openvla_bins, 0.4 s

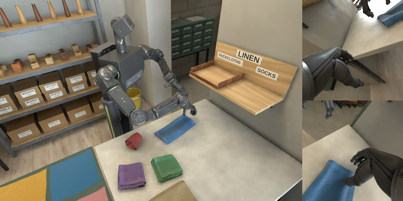R 262 98 1276, 1 83 56, 86 -29 41, 48, tips 13 9 104, 18 70 105, 3 70 105, -11 70 102, -23 72 91. L 250 -26 1486, 19 83 52, -84 -14 53, 60, tips 13 -3 105, 18 -76 106, 3 -75 105, -11 -76 102, -23 -77 91. Base. Camera 907, -8 -81 -58

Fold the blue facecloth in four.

117 131 120 130 138 132 151 128 128 128 128 127 128 128 128 128 128 128 128 128 128 128 127 128 123 128 129 129 167 128 122 128 128 130 128 128 130 128 128 130 128 128 129 128 128 128 128
